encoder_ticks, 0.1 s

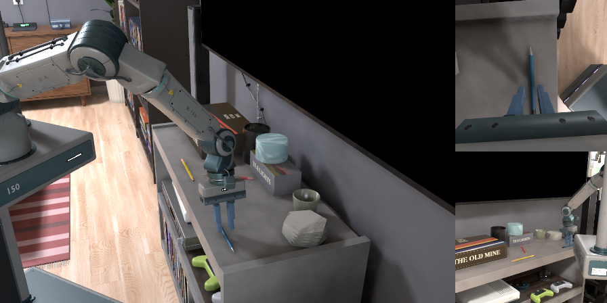R joints 0 65 34 89 -65 45 -69, 614 186 709, 14 -13 -98, -68 -73 0, 22. Torso joints 490. Camera 1038 -642 1342, -41 81 -41, 89 45 0
2052,2790,2436,3057,1311,2558,1259,22,490

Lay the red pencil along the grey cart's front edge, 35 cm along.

2003,2755,2438,3102,1267,2556,1268,22,491
